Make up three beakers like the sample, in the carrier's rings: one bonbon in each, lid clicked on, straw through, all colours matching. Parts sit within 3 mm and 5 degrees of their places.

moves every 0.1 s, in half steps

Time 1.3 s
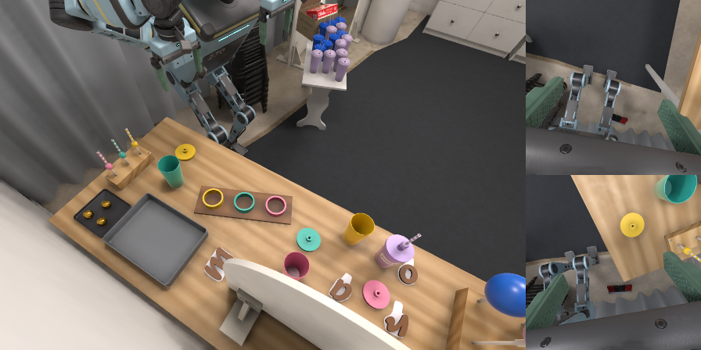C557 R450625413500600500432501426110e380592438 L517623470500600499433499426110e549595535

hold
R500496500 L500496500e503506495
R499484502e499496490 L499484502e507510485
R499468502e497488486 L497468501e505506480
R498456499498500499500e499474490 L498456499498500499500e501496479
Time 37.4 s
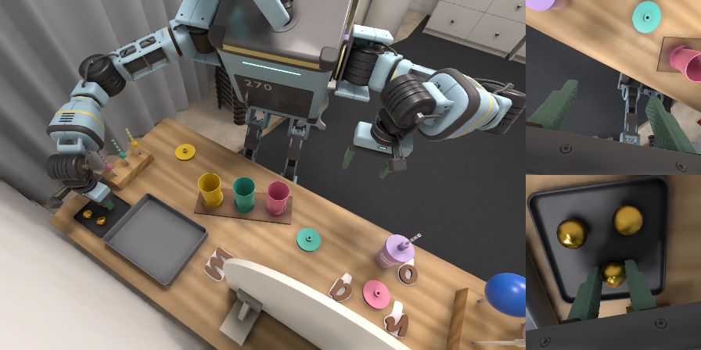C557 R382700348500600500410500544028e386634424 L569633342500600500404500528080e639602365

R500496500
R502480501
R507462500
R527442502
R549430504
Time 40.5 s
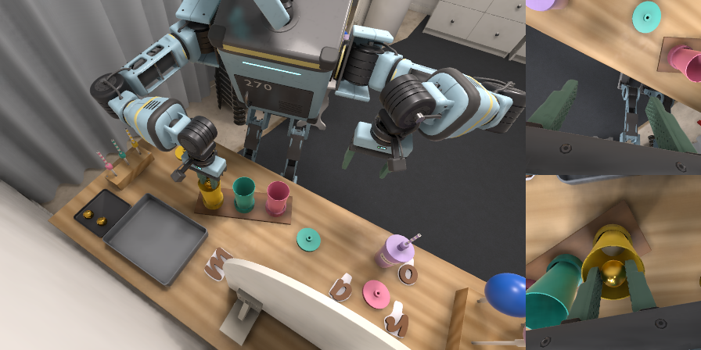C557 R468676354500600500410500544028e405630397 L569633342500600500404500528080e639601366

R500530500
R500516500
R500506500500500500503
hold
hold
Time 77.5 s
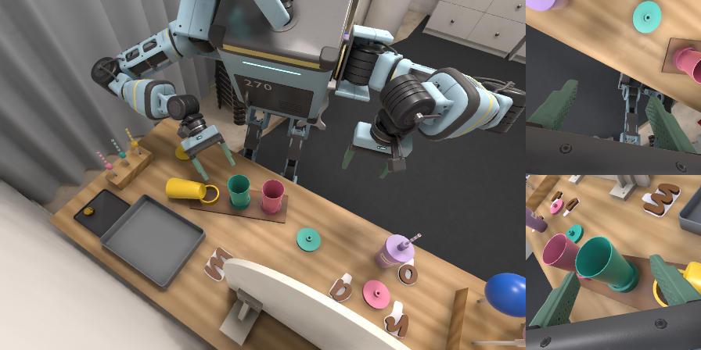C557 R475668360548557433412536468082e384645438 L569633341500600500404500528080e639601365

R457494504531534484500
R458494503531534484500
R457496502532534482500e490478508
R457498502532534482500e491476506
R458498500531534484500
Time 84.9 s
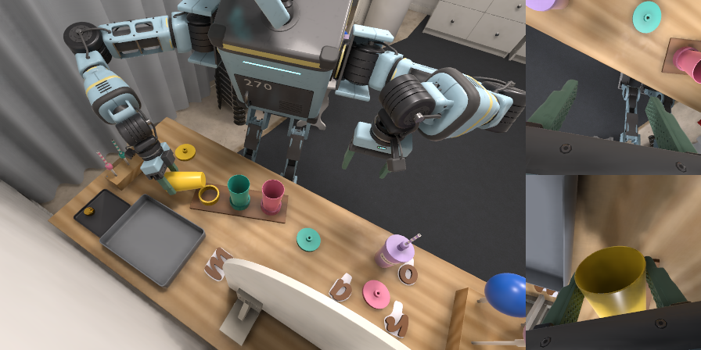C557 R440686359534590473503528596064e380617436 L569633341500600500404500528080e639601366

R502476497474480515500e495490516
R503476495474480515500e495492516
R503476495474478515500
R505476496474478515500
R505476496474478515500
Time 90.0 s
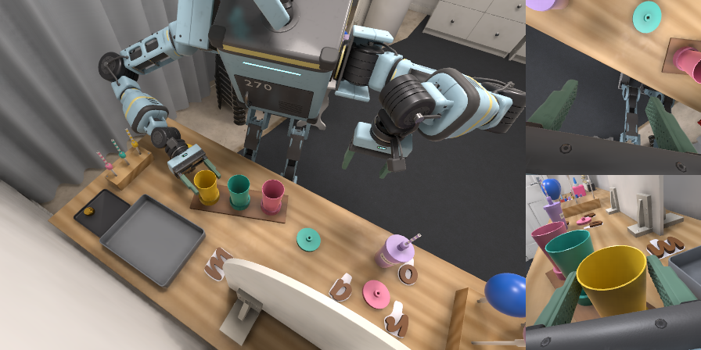C557 R467678355568518429428500431075e383649452 L569633341500600500404500528080e639601365

hold
hold
hold
hold
R491484511
R480466521502500501500
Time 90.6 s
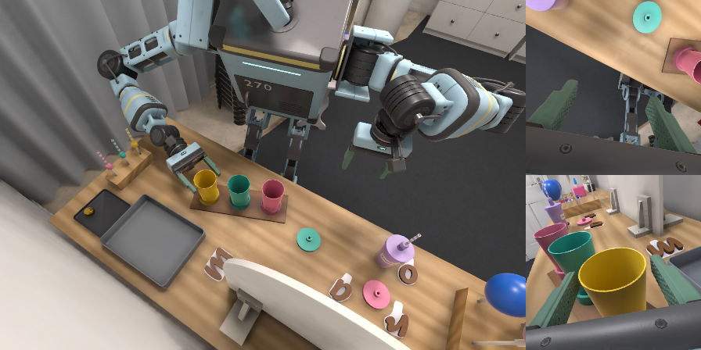C557 R466677355568518429428500431082e383648453 L569633341500600500404500528080e639601365

R470454526507504500500
R461452525513510498500
R450460516519518500500
R442470507526522500500e489444533
R437480496528524501500e491448525
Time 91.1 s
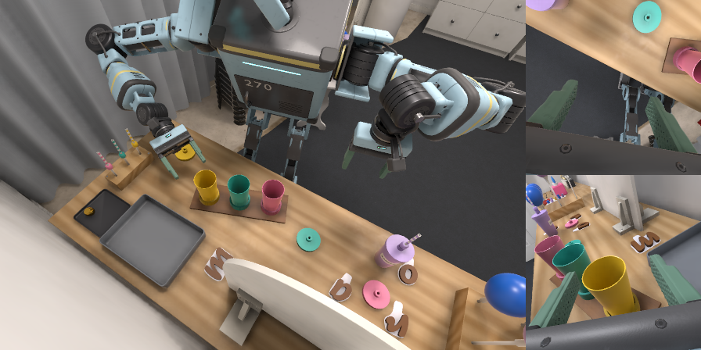C557 R453666361558530424419511443082e378632462 L569633342500600500404500528080e639601365

R429484489531524500460e493448519
R428488487529524499460e496456514
R431494486529524499463e498472511
R431498483528526501500
R433498482528524501500
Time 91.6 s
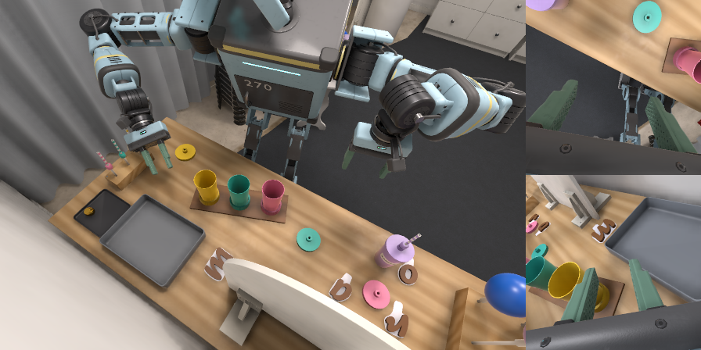C557 R434663357540551424408524468037e377622466 L569633341500600500404500528080e639602365

R432498481529524499500
R432500481529524499500
R432502481528524501500
R433502480528526501500
R432504481529526499500
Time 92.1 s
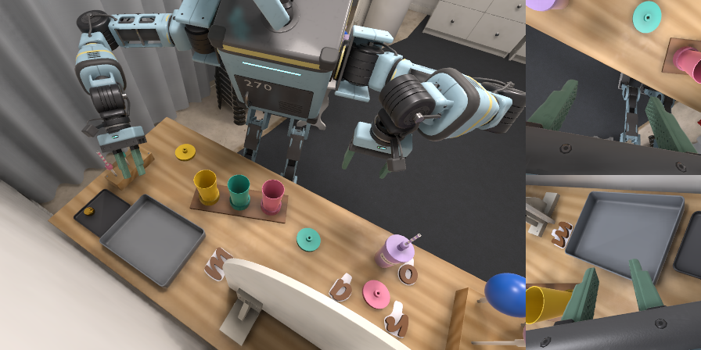C557 R415663352524570433405530497037e376621462 L569633341500600500404500528080e639601365

R433502480528524501500
R432506481528524501500
R433508482528524501500
R433510482528524501500
R433512482528526501500
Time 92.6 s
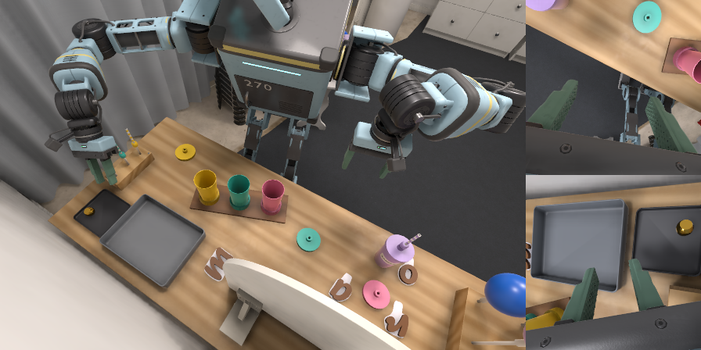C557 R396665347511586450408527527037e377622452 L569633341500600500404500528080e639601365

R435518484528526501500
R438522483528524501500
R439526484528524501500
R442532488528524501500e514498443
R448542489528524501500e517498438
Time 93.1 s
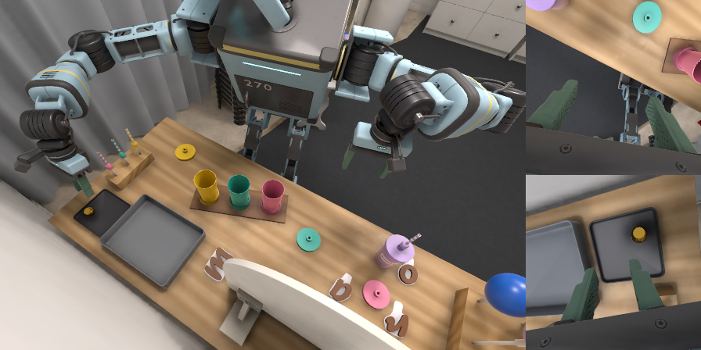C557 R381671344503596471416519551037e380622437 L569633341500600500404500528080e639601365

R456548492528526501500
R465556495528526501500
R475558499528524501500
R485554502523520500500
R493542503518514502500
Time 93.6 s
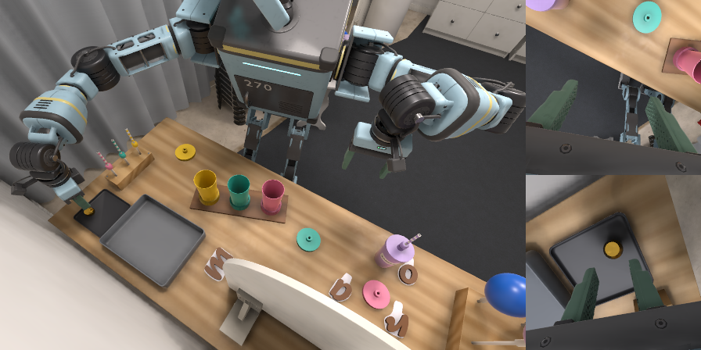C557 R373687343500600497431502572037e386625421 L569633341500600500404500528080e639601365

R498524503511508502500
hold
hold
hold
R494512491498500499500
R491524485
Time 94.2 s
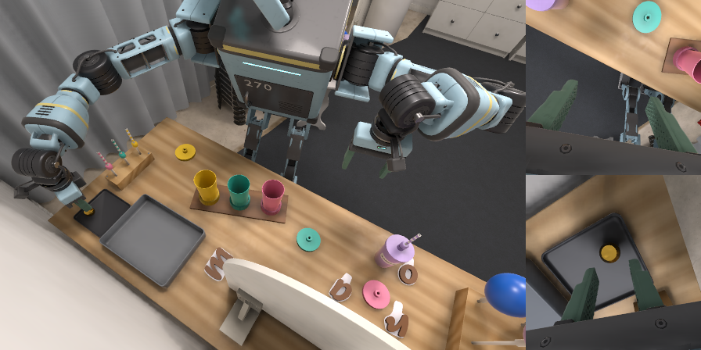C557 R372690343500600500432500574037e388627417 L569633342500600500404500528080e639601365

R494538487
R495544492
R497538498
R498526499
hold
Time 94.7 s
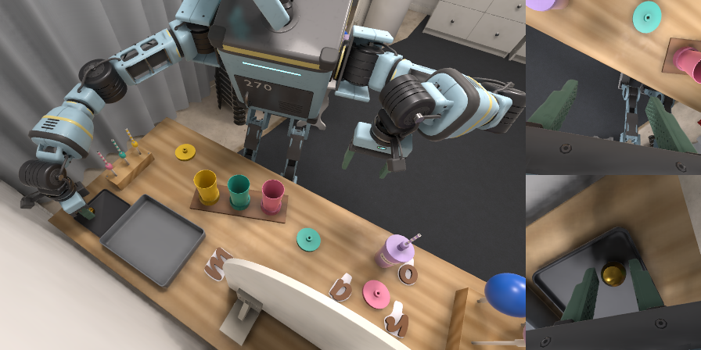C557 R371699341500600500432500574037e391631414 L569633341500600500404500528080e639602365

hold
R500500500500500500490
hold
hold
R500500500500500500497
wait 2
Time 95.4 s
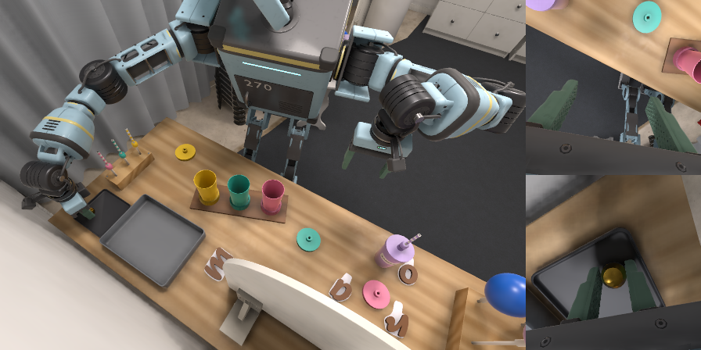C557 R371700341500600500432500574028e391631414 L569633341500600500404500528080e639602365

R502482501
R506462501
R525444506
R546436509
R564432514
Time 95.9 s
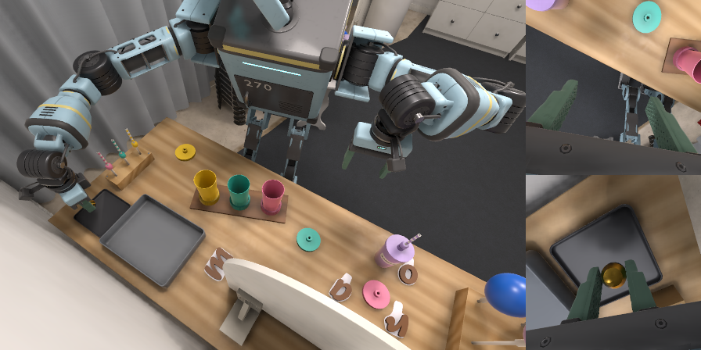C557 R376689342500600500432500574028e388627418 L569633341500600500404500528080e639602365

R575436516500500500500
R582440515
R588446517
R593456517
R597464518
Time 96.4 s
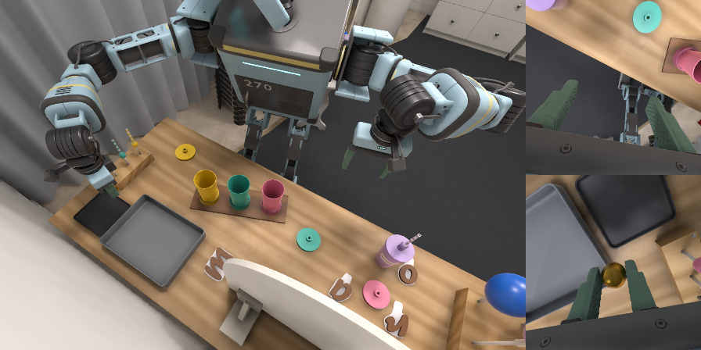C557 R402672347500600500432500573028e385622422 L569633341500600500404500528080e639602365

R599472519e505486489
R601478520
R601482520
R601486520
R601488520498500499500
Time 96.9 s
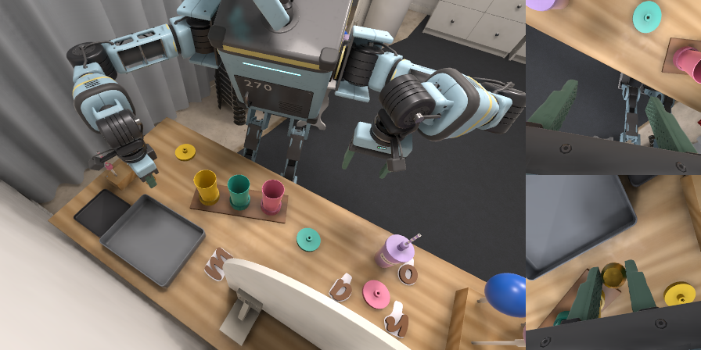C557 R429667352500600500432500573028e388620417 L569633341500600500404500528080e639602365

R602490518
R602494518
R601496520500500500500e533494454
R594496518499500502500e534492455
R587496516e535496458
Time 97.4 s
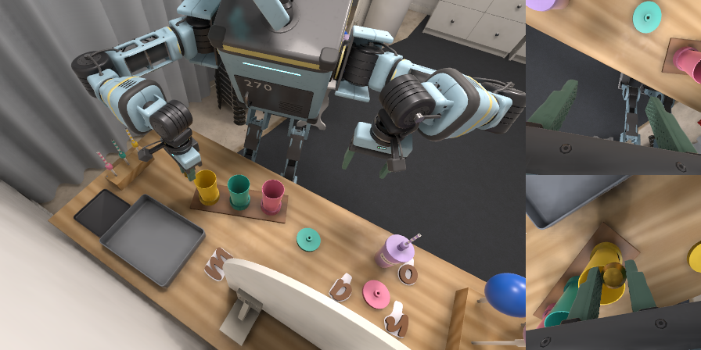C557 R457665357498600498432500574028e396619406 L569633341500600500404500528080e639602365

R565500512
R542502507500500500500
R521500504
hold
hold
hold
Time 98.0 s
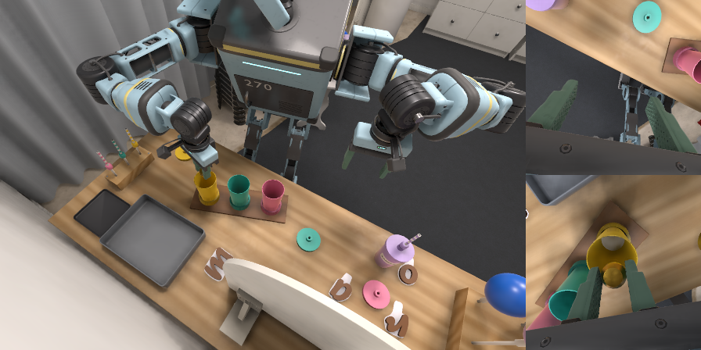C557 R465665358498600498432500574028e401619400 L569633341500600500404500528080e639601365

R498516499501500498500
R499534497502500497500
R499546497502500497500
R501548498
R500540500
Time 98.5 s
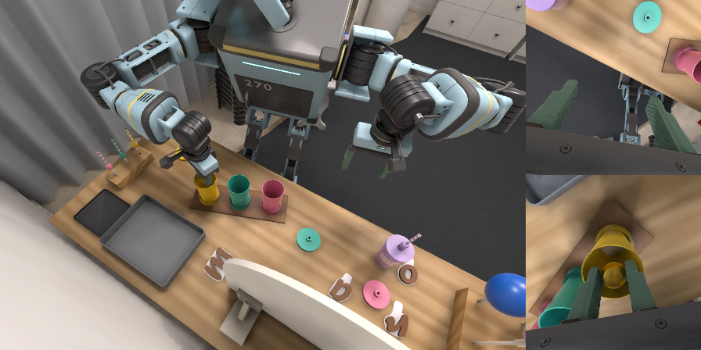C557 R465674358500600500432500574028e401624401 L569633341500600500404500528080e639601365

R500530500
R500516500
R500504500500500500504
hold
hold
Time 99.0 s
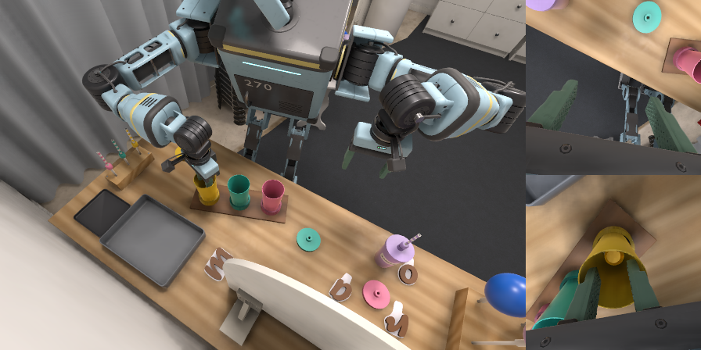C557 R465678358500600500432500574032e401626401 L569633341500600500404500528080e639601365

R500500500
hold
hold
hold
hold
R500500500500500500494
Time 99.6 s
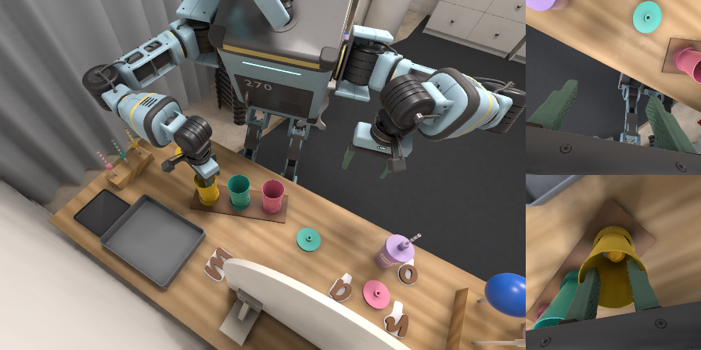C557 R465678358500600499432500574032e401626401 L569633341500600500404500528080e639601365

hold
hold
hold
R500490500
R500472500
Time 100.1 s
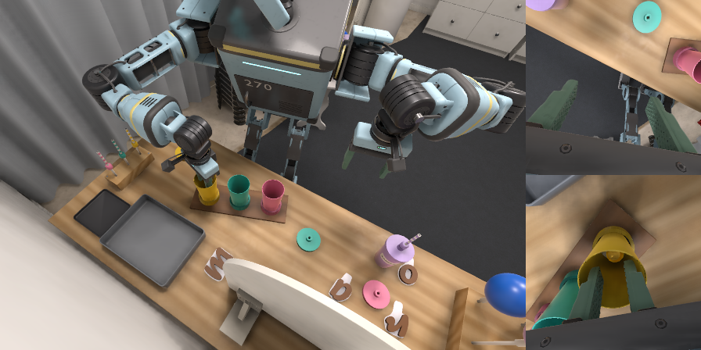C557 R465677358500600500432500574026e401625401 L569633341500600500404500528080e639601365

R497452501
R493440503
R478438505
R454444514
R446456516
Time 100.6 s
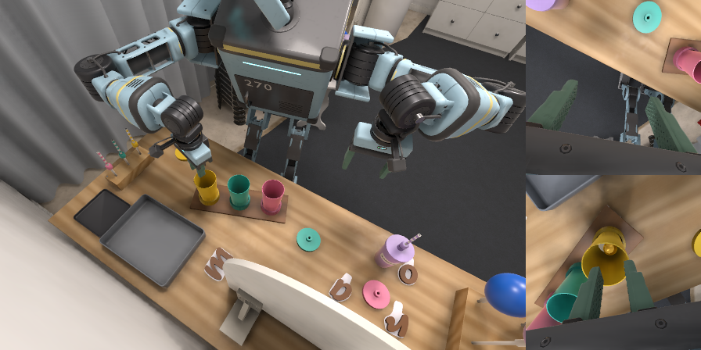C557 R459662359500600499432501573026e397618404 L569633341500600500404500528080e639601365

R455472512
R471488508e482488522
R489496503
hold
hold
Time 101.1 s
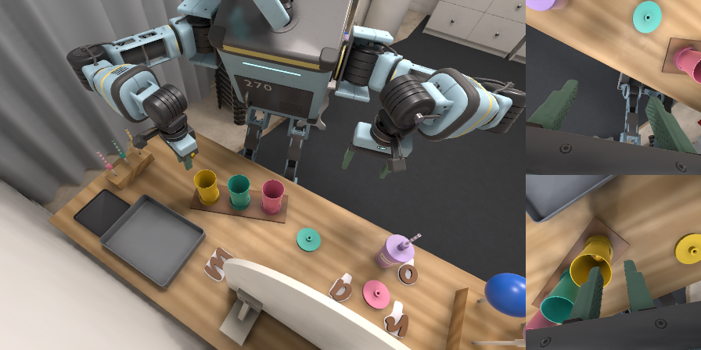C557 R453658361500600499432501573026e393616409 L569633341500600500404500528080e639602365

hold
B500501499
B501505496
R500500500 B502510492
B504515488
B505520485
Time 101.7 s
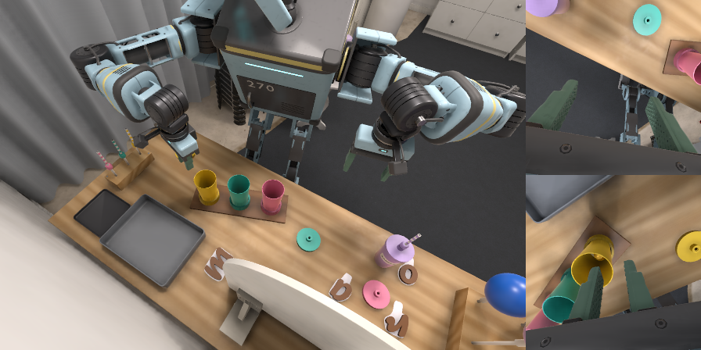C557 R454658361500600499434501575026e396616410 L570633339500600500405500530080e640602361

B506525481
B507529478
B508531475
B508533473
B509535472
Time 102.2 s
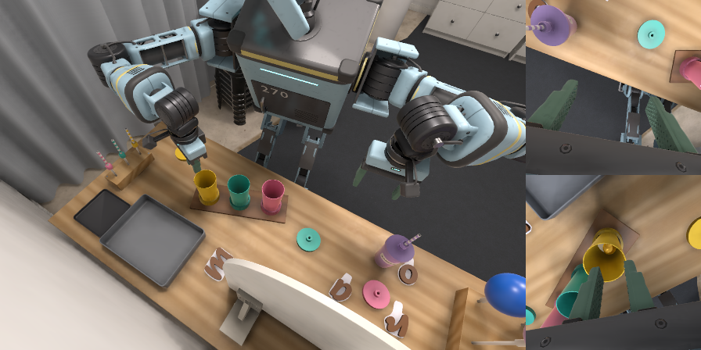C557 R460658359500600499441501580026e406616413 L574633327500600500407500538080e645602343

B509536472
B509536472
B509535472
B509534473
B508531475
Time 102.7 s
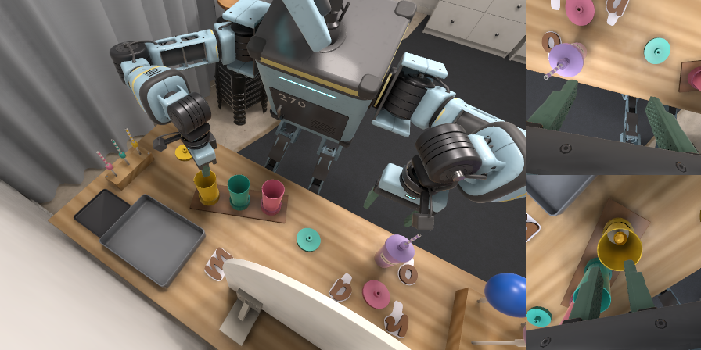C557 R467658355500600499450501586026e419616415 L577633311500600500412500548080e650602320

B507528478
B506525481
B505521484
B504516487
B503511491
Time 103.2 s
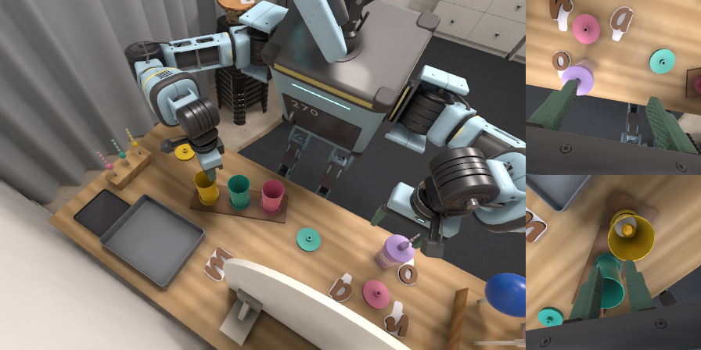C557 R472658353500600499456501590026e428616415 L578633301500600500416500554080e651602304

B501505495
hold
hold
hold
hold
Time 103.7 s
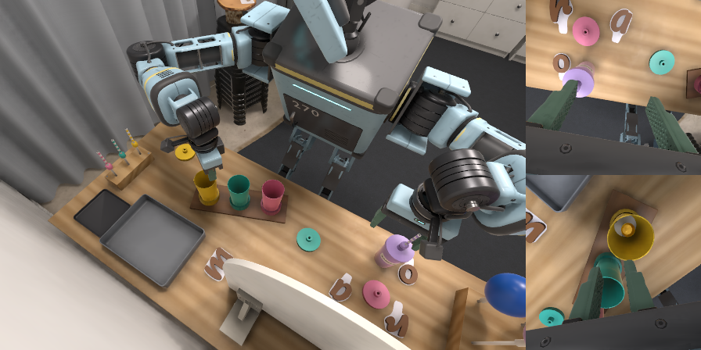C557 R471658353500600499456501590026e428616416 L577633300500600500416500554080e651602303

hold
R494498510 L506520494500492500460
R485498524 L509540489500482500460
R474508543 L513562482500474500460
R463522560 L518576478500468500467
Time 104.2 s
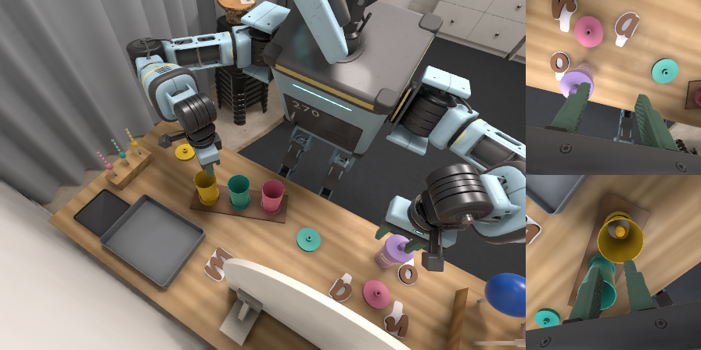C557 R468659358500600499457501590026e427616422 L579641298500600500410500544046e654605304

R457536570 L520584475500464500500
R454542575 L520584475500462500500
R453544577 L520584475500462500500
R454546575 L520582475499464502500
R454548575 L520584475499464502500e519518512
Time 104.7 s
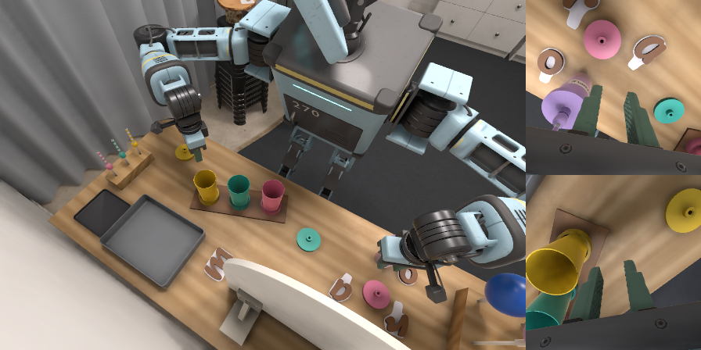C557 R456670378500600499457501590026e424621448 L585665291500600500401500510027e660614307

R452548574e512500599 L520584475498464499500
R452548574 L517582475498464499500
R455548573503500499500 L517576475500466500500
R460548569 L516562482500474500500
R462542561 L510542487500482500500
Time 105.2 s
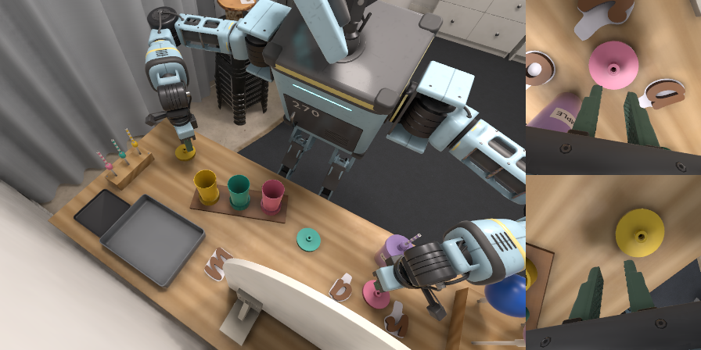C557 R444683398500600500457500590026e429621473 L590686284500600500402500479027e662618308

R471532548 L506522494500490500500
R479520530
R489510514 L500500500
hold
hold
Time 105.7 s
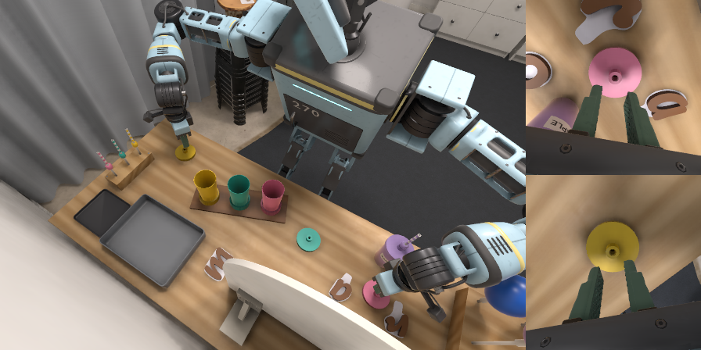C557 R439689406500600500457500590026e432619481 L591689283500600500403500474027e662619308

hold
L501514494
L503528488
L502542489499500502500
L501546494
L501540498
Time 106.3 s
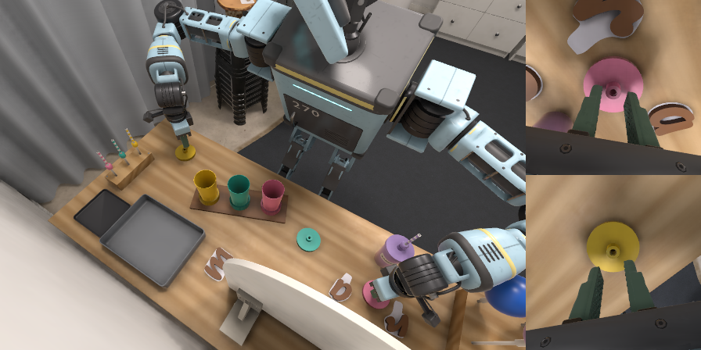C557 R439689406500600500457500590026e432619481 L591697281500600500403500475027e661621307

L500526500
L500512500
hold
hold
L500500500500500500488
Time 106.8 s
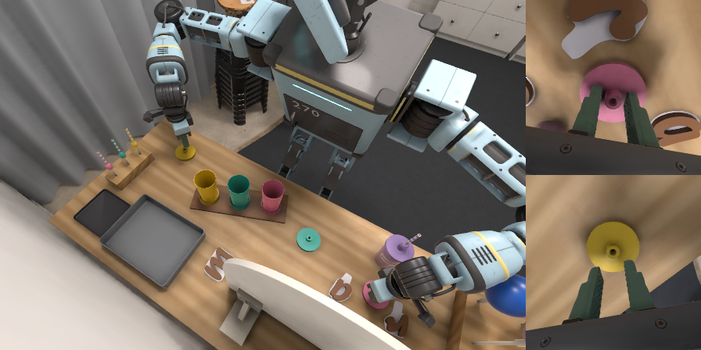C557 R439688406500600500457500590026e432619481 L591700281500600500403500474027e660622307

hold
hold
L500500500500500500496
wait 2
L500480500
L500458500
L500440500
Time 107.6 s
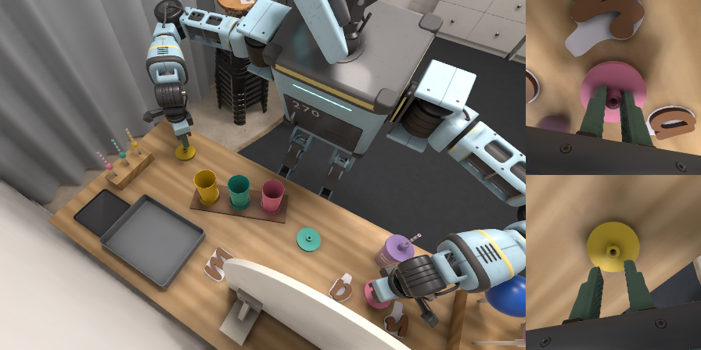C557 R439689406500600500457500590026e432619481 L591696281500600500403499474018e661621308

L499432502
L495444504
L487462510
L465470530e481488486
L446468549e467486477
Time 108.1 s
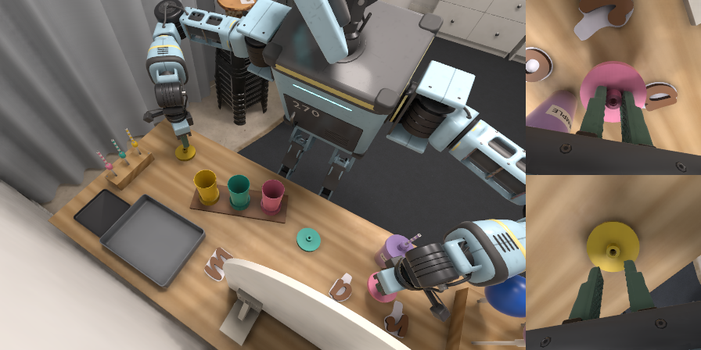C557 R439689406500600500457500590026e432620481 L587682285499600500403499474018e661618307

L433468562e452490471
L425472569e439490465
L423476572
L423476572
L423476572500500500500
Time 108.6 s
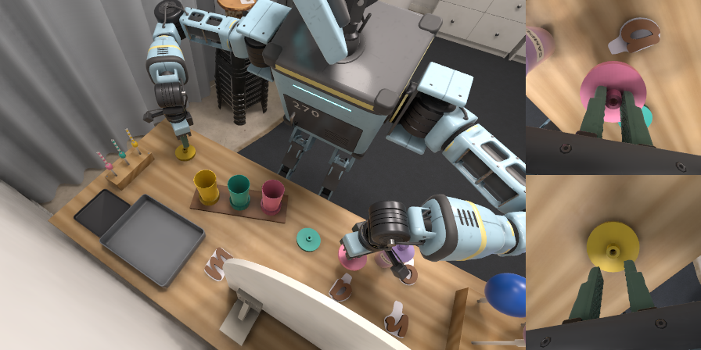C557 R439689406500600500457500590026e432620481 L567675303500600500403500474018e644615298

L421478571
L421478571e398484475
L423480572e393478483
L423480572
L420480573
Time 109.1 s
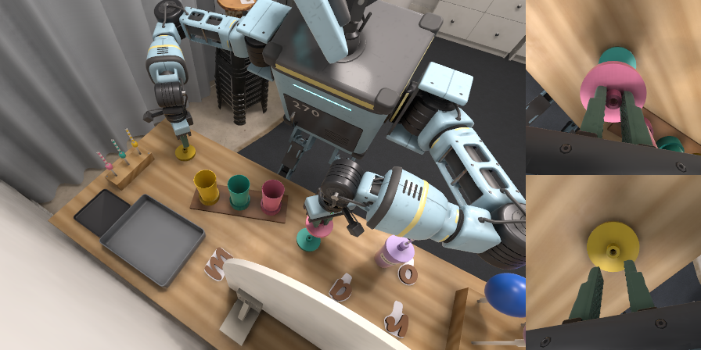C557 R439688406500600500457500590026e432619481 L546668323500600499403500474018e616611292

L421482571
L421480571
L425482569e395480522
L432484564
L449486549
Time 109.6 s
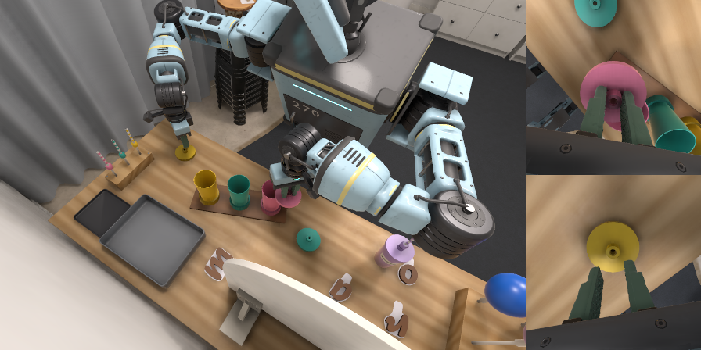C557 R439689406500600500457500590026e432619481 L525664343500600500403500474018e587607297

L467492531
L484496514
hold
L500500500
hold
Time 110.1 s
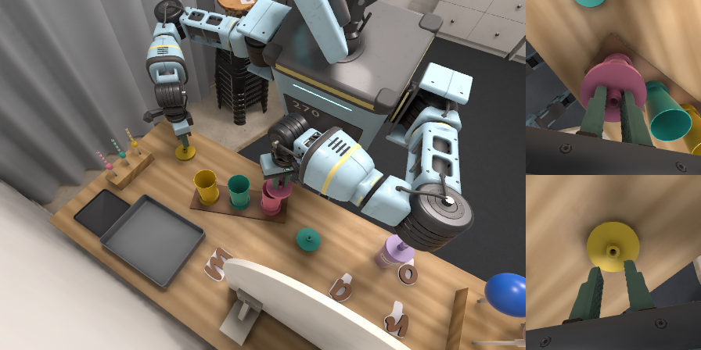C557 R439688406500600500457500590026e432619481 L521662347500600500403500474018e581606299

L497502501
L490508505
L484514511
L483522513
L487526510
